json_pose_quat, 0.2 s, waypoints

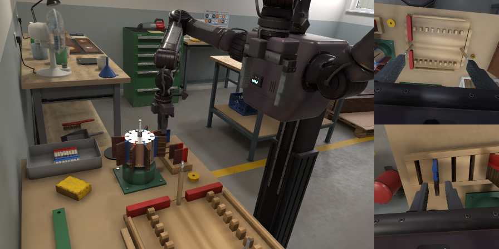R 393 -249 97, 0 0 -100, 0 100 0, 29. L 374 238 424, 0 0 -100, 0 100 0, 110. Base. Camera 812 688 609, -45 -79 -43, -89 46 9
{"right": {"position": [0.393, -0.249, 0.097], "rotation": [0.002, -0.001, -1.000, 0.000], "gripper": 0.029}, "left": {"position": [0.374, 0.238, 0.424], "rotation": [0.001, 0.000, -1.000, 0.000], "gripper": 0.110}, "base": [0.000, 0.000, 0.000]}

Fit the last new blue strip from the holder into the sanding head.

{"right": {"position": [0.394, -0.249, 0.069], "rotation": [0.000, 0.004, -1.000, 0.000]}, "left": {"position": [0.374, 0.237, 0.424]}}
